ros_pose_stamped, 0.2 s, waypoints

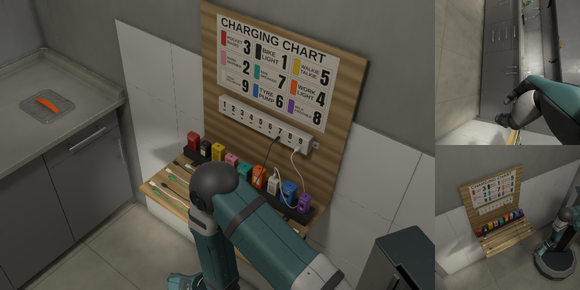R 244 -421 878, -23 -59 -77, 90 -44 7, 14, tips 16 26 125, 15 68 125, 7 44 74. Base. Camera 376 222 1989, -25 -70 -67, -94 34 0
pose: {position: {x: 0.2435, y: -0.4215, z: 0.8780}, orientation: {x: 0.804, y: 0.490, z: -0.269, w: 0.205}}
gripper: {position: 0.0141}
thumb: {thumb_x: 0.0156, thumb_y: 0.0265, thumb_z: 0.1248}
index: {index_x: 0.0151, index_y: 0.0675, index_z: 0.1254}
middle: {middle_x: 0.0065, middle_y: 0.0436, middle_z: 0.0741}
base: {forward: 0.0000, left: 0.0000, turn_left: 0.000}

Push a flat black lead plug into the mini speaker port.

pose: {position: {x: 0.2437, y: -0.4228, z: 0.8770}, orientation: {x: 0.804, y: 0.489, z: -0.270, w: 0.205}}
gripper: {position: 0.0142}
thumb: {thumb_x: 0.0159, thumb_y: 0.0259, thumb_z: 0.1250}
index: {index_x: 0.0150, index_y: 0.0672, index_z: 0.1254}
middle: {middle_x: 0.0064, middle_y: 0.0439, middle_z: 0.0737}
base: {forward: 0.0252, left: -0.0011, turn_left: -0.089}
